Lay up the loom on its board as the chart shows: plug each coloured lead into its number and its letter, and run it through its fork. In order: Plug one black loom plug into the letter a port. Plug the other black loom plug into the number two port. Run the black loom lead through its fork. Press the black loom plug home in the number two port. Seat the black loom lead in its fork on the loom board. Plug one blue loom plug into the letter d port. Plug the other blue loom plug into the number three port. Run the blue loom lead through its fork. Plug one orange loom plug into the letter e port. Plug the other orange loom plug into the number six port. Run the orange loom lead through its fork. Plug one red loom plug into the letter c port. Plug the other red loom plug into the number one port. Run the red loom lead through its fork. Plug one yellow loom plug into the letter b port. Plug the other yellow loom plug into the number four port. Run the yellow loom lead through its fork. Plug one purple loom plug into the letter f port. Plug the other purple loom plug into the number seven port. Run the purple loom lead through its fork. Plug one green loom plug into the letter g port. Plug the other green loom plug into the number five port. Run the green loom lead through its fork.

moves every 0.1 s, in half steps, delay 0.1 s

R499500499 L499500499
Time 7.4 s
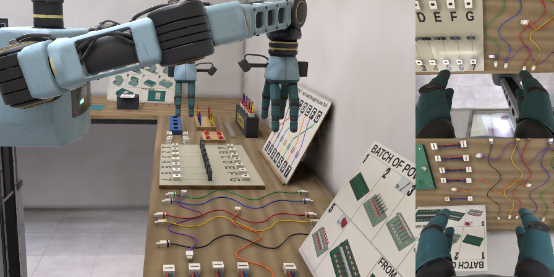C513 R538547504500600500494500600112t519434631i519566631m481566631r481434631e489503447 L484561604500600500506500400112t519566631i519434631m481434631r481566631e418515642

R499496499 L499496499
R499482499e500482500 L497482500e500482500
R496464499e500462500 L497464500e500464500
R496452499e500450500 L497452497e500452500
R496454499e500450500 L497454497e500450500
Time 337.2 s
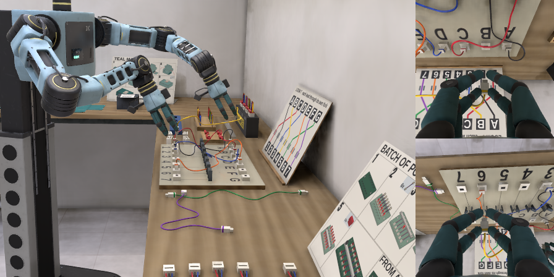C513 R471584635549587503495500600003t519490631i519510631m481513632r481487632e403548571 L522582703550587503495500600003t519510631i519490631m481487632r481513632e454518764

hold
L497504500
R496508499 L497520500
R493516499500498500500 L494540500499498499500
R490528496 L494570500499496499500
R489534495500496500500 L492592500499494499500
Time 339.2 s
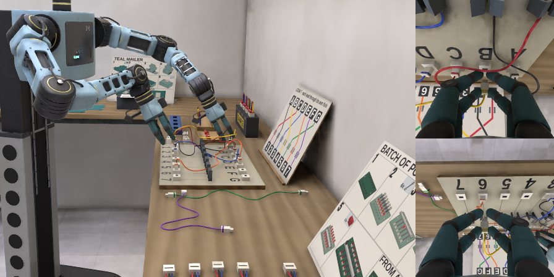C513 R469591634548587504492500600003t519490631i519510631m481513632r481487632e399550569 L521605704550586504491501600003t519510631i519490631m481487632r481513632e454528760

L499532499
L499526501e504504490
L497522500
L499516501
L499514501
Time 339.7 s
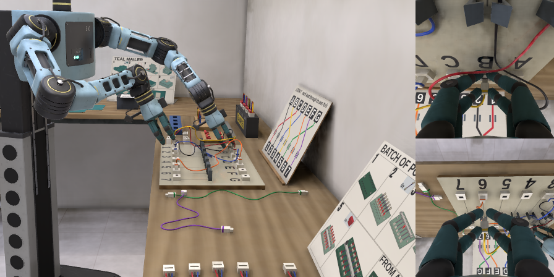C513 R469591634548587504492500600003t519490631i519510631m481513632r481487632e399550569 L521611704551586504491501600003t519510631i519490631m481487632r481513632e454530758

L499512501
L497514500
L499516501
L499516501500498500500
hold
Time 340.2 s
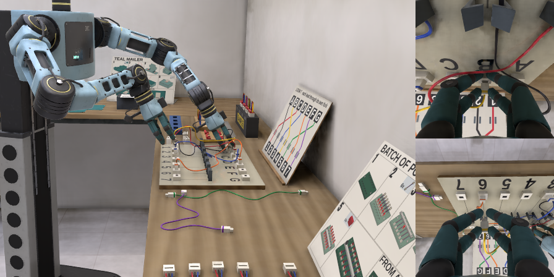C513 R468591634549587504492500600003t519490631i519510631m481513632r481487632e399550569 L521612703551586504491501600003t519510631i519490631m481487632r481513632e454531758

Lm500537475
hold
hold
L500516503
L500518503
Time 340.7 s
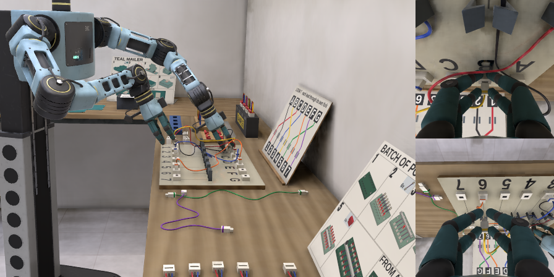C513 R468591634549587504492500600003t519490631i519510631m481513632r481487632e399550569 L521613703552585504490501600003t519510631i519490631m481488632r481513632e454531757

L500520503
L500522503
hold
hold
hold
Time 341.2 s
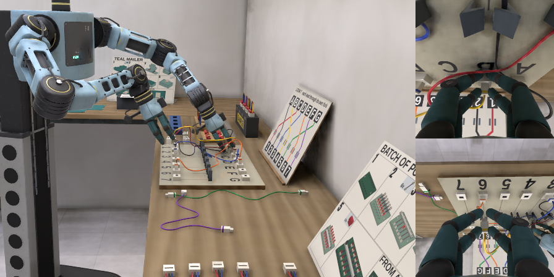C513 R468591634549587504492500600003t519490631i519510631m481513632r481487632e399550569 L521614703552585504490501600003t519510631i519490631m481488632r481513632e454532757

L501506501
L501496501
L501496501
hold
hold
hold
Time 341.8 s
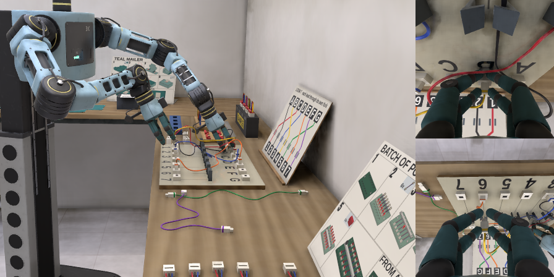C513 R469591634548587504492500600003t519490631i519510631m481513632r481487632e399550569 L521613703551586504490501600003t519510631i519490631m481487632r481513632e454531757

L500504500t500513500i500487500m500526481r500474481
L500508500t500518500i500482500m500518485r500482485
Li500484500m500515486r500485486
Lm500513489r500487489
Lm500510492r500489492
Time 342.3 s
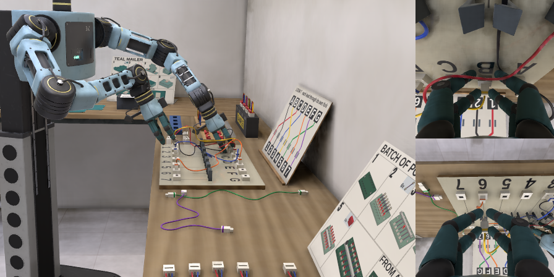C513 R469591634548587504492500600003t519490631i519510631m481513632r481487632e399550569 L522614703551586504490501600033t519525631i519476631m481487628r481513628e454532757

R497502500 Lt500502501m500508495r500491495
Lm500505497r500494497
Lt500503501m500503499r500496498
Lm500501500r500499500
Lm500498502r500501501
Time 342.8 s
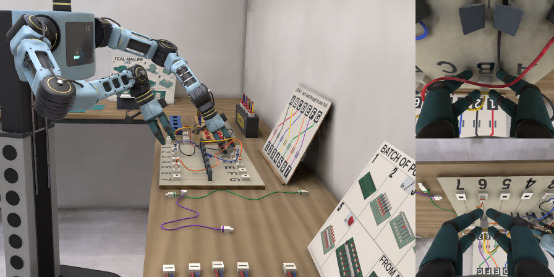C513 R469591634548587504492500600003t519490631i519510631m481513632r481487632e399550569 L522614703551586504490501600038t518527631i519472631m481486626r481514626e454532757

Lt500502500m500496502r500503502
Lm500494503r500506502
Lt501500500m500491503r500509503
Lt500499500m500491503r500510503
Lm500493502r500508502
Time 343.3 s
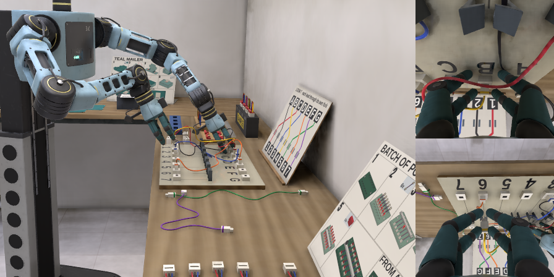C513 R469591634548587504492500600003t519490631i519510631m481513632r481487632e399550569 L521614703551586504490501600041t519529631i519472631m481478630r481522629e454532757

hold
Lt500499500
hold
Lm500499500
L497498500
L489486500
L479470499
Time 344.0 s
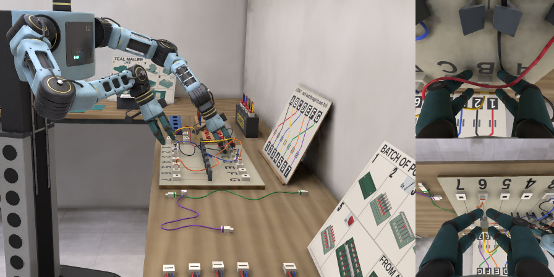C513 R469591634548587504492500600003t519490631i519510631m481513632r481487632e399550569 L521614703551586504490501600040t519528631i519472631m481472631r481528631e454532757

L466450498
L455436498
L450428497
L448428494497496503500
R494502494 L443436479492486512500
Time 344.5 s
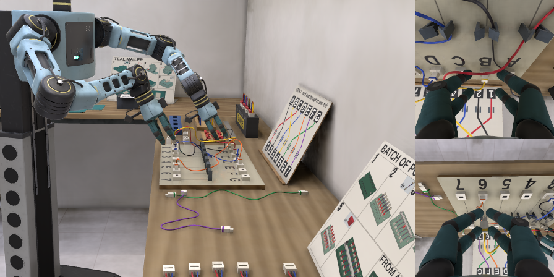C513 R469591634548587504492500600003t519490631i519510631m481513632r481487632e399550569 L513602703551586504490502600040t519528631i519472631m481472631r481528631e452527763

R490502490 L435446463485472522500e507478496
R488502486 L429456449479458530500
R485500483 L425462440477448536500
R485502483 L425466437478442537500
R484502482 L424468435480440539500
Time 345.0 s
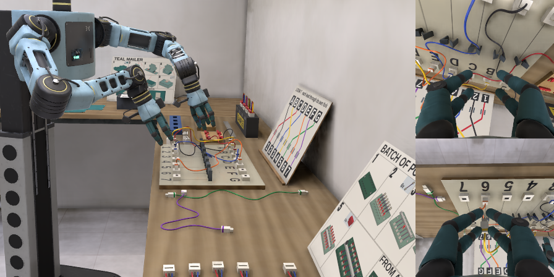C513 R467591632549587504492500600003t519490631i519510631m481513632r481487632e397549567 L498590693534594503463511592040t519528631i519472631m481472631r481528631e453523763

R484502482 L422468434483440539500
R484502482 L424468435487440540500
R487500485 L434472442491448536500
R488500489 L447478455494458530500e512500464
L465488473496474518500
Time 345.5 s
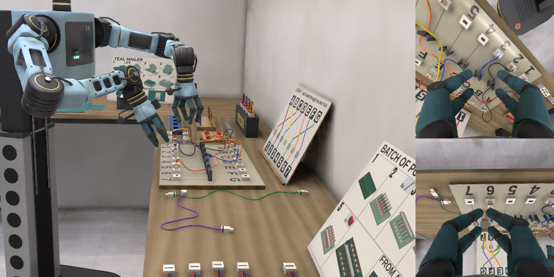C513 R464591628549587504492500600003t519490631i519510631m481513632r481487632e393548564 L483584680506600501426504567040t519528631i519472631m481472631r481528631e457525754

R496502499
L494500497
hold
hold
hold
hold
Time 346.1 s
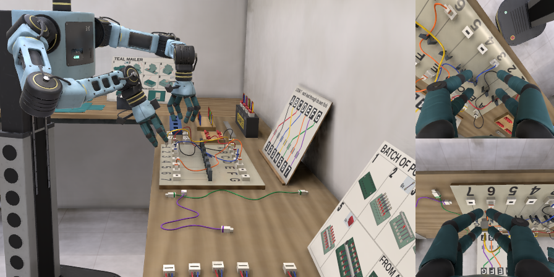C513 R463591628548587504492500600003t519490631i519510631m481513632r481487632e392547563 L480582677501600500421500561040t519528631i519472631m481472631r481528631e458524751

hold
L509498481500510500500
L522494457499524501500
L541486423497544503500
L553482401497558503500
L550482404497558503500
L539486424497546500500
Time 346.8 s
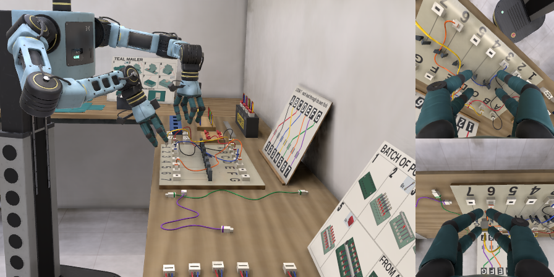C513 R463591628548587504492500600003t519490631i519510631m481513632r481487632e392547563 L486580666498600499436499577040t519528631i519472631m481472631r481528631e461524738

L523492456497528500500
hold
L501500496
hold
L497502500500500497500
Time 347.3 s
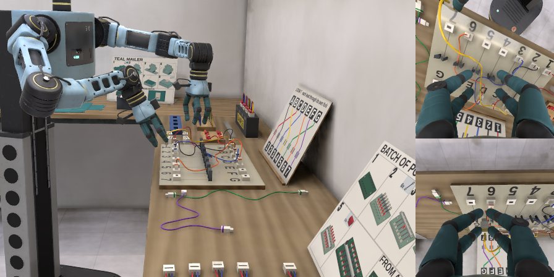C513 R463591628548587504492500600003t519490631i519510631m481513632r481487632e392547563 L491579656496600499454499589040t519528631i519472631m481472631r481528631e461522726

hold
hold
L499500501
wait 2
L504524498496498504500
L510548496493498510500
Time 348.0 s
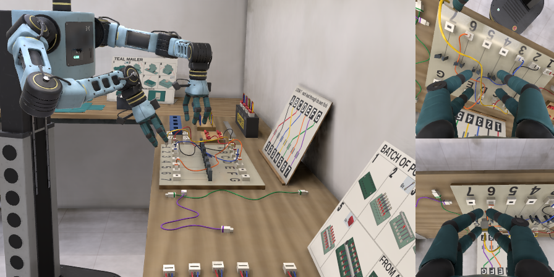C513 R463591628548587504492500600003t519490631i519510631m481513632r481487632e392547563 L491579656498600499454500589040t519528631i519472631m481472631r481528631e461522727

L514576494492496514500
L513588493493496513500
L506576494495496509500
L498554496
L496528499
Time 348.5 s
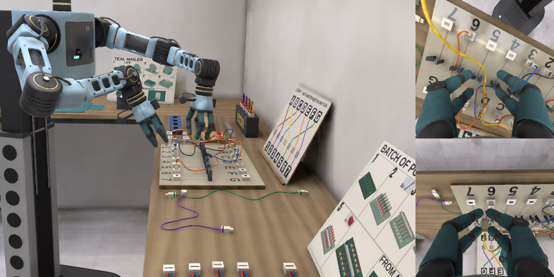C513 R463591627548587504492500600003t519490631i519510631m481513632r481487632e392547563 L494593655489599494451499587040t519528631i519472631m481472631r481528631e459530722

hold
hold
L499502501
hold
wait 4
L497500500497500503500t500495500i500505500m500506500r500495500
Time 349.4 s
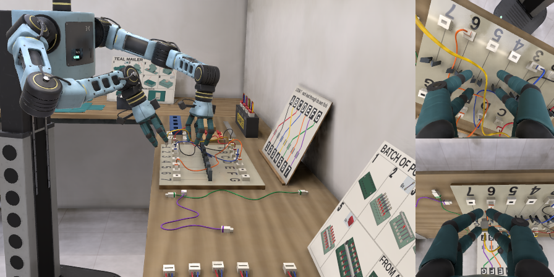C513 R463591628548587504492500600003t519490631i519510631m481513632r481487632e392547563 L493596654489599494451500587040t519528631i519472631m481472631r481528631e459531722

L494498500497498506500e500494503
L494498500497498506500t500495500i500505500
Lt500498499i500503499m500504499
Lt500492498i500511497m500512497r500489497
Lt500497499i500504499m500504499r500497499
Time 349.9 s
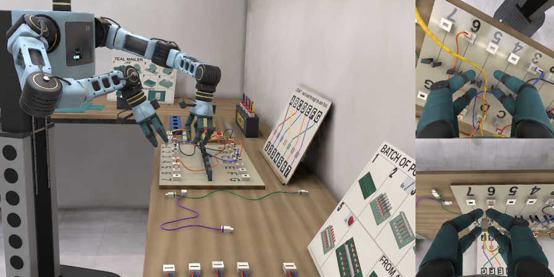C513 R463591628548587504492500600003t519490631i519510631m481513632r481487632e392547563 L493596654486599492450500587028t519522631i519478631m481479631r481523631e459531722

Lt500494499i500509498m500509498r500491498
L499502501t500495501i500506501m500506501r500494501
Lt500486499i500509499m500510498r500491499
Lt500487499i500509499m500510498r500491499
Li500510497m500509497r500490497
